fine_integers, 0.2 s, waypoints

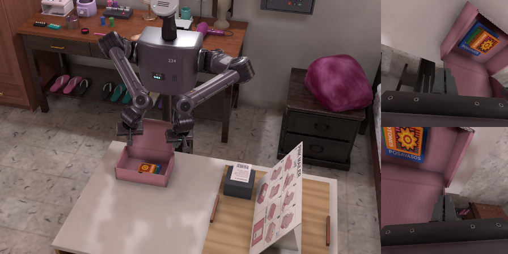R 455 -85 162, -37 -24 -90, 38 -92 9, 2. L 455 128 162, -35 -26 -90, 42 -90 10, 2. Base. Camera 1872 487 1450, -76 -16 -63, -21 98 1
45471,-8450,16195,28532,5400,-6237,179,45492,12771,16210,28317,5902,-6001,180,0,0,0

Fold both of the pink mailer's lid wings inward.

47413,-13624,15110,30616,-5733,-9712,2580,47297,12524,15132,27925,6214,-8841,2583,31,-45,0
